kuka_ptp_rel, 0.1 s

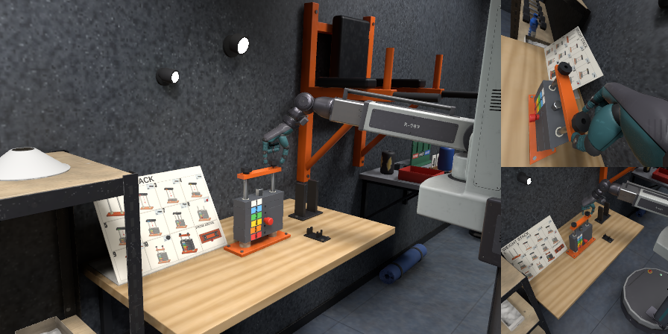R joints -29 98 81 15 -65 -26, 589 366 295, -1 -2 -100, 60 80 -2, 22, tips 14 18 122, 15 76 123, 7 33 78, -8 29 71, -18 31 61. Torso joints 700. Base. Camera -499 1325 586, 77 -60 -21, -61 -79 2

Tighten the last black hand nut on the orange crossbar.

PTP_REL {A1 1.11, A2 -0.22, A3 17.0, A4 4.78, A5 -5.34, A6 -11.30}
GRIP(22.8)
SET_index({index_x 0.0, index_y 1.0, index_z 0.0})
SET_middle({middle_x 0.6, middle_y -0.2, middle_z 1.5})
SET_ring({ring_x -0.5, ring_y 1.0, ring_z 2.8})
SET_little({little_x 0.0, little_y 0.5, little_z 2.1})
